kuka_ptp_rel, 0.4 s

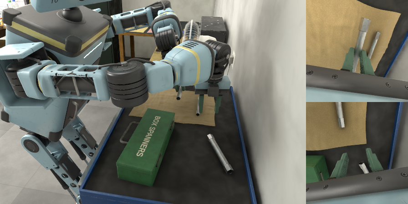R joints 119 15 -93 66 96 -91 -47, 599 -93 76, 3 1 -100, 99 13 3, 44. L joints 126 22 -99 108 83 -82 -6, 487 51 72, 31 1 -95, 95 -4 31, 16. Torso joints 450. Base. Camera 531 -815 545, -15 83 -53, 98 18 0

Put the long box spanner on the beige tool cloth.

R: PTP_REL {A1 0.59, A2 9.24, A3 0.78, A4 -0.75, A5 -1.56, A6 -1.10, A7 -16.97}
L: PTP_REL {A1 -0.30, A2 -2.88, A3 0.32, A4 -2.23, A5 0.13, A6 -0.27, A7 0.63}
L: GRIP(0.0)
